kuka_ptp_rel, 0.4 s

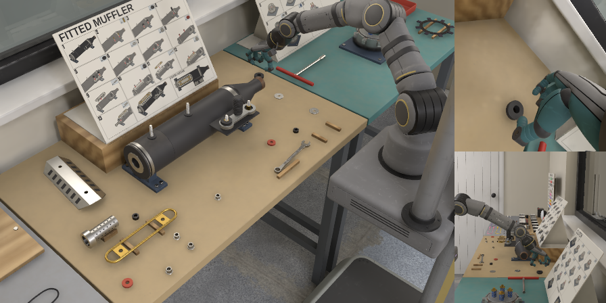R joints 35 55 33 73 -33 24 4, 649 -112 857, 0 1 -100, 100 -1 0, 28, tips 13 11 91, 13 68 91, 5 36 62. Torso joints 524. Base. Camera -305 1087 1828, 51 -56 -66, -74 -67 0

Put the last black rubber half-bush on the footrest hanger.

PTP_REL {A1 -1.36, A2 3.16, A3 -2.24, A4 -0.48, A5 -0.74, A6 -3.24, A7 0.56}
GRIP(28.3)
